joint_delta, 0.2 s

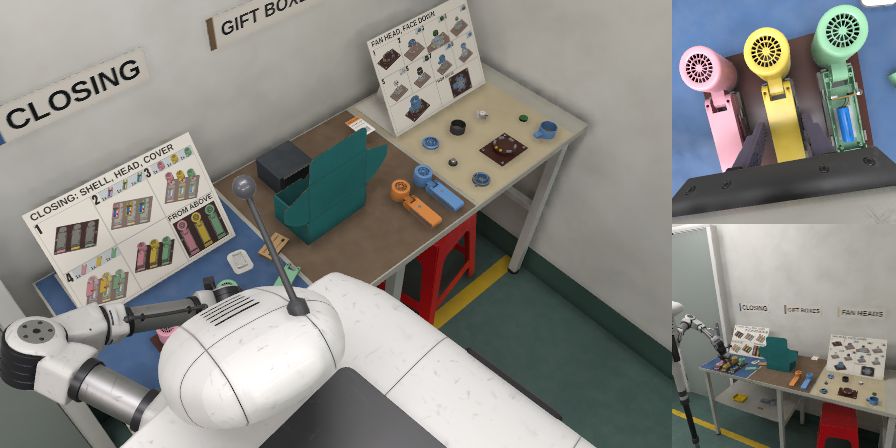R joints -27 103 114 134 -63 -68 72, 586 -191 41, 32 -3 -95, -10 -99 0, 49. Torso joints 666. Base. Camera -90 165 1283, 44 -48 -76, -73 -68 1

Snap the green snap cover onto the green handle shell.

R499517477514475500512507 T501 B500500500
